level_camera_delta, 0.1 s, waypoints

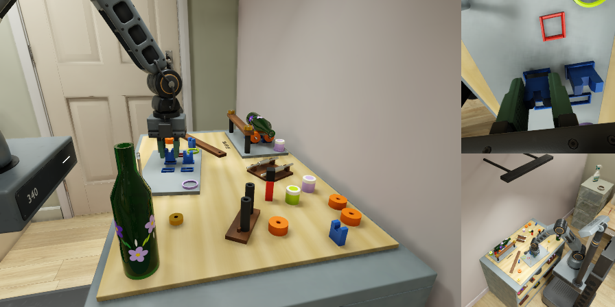R -167 261 660, 0 100 0, 100 0 9, 26. Base. Camera 317, 0 37 93, 100 -1 0

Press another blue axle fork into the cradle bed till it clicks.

R500517501500501500490 B499500500
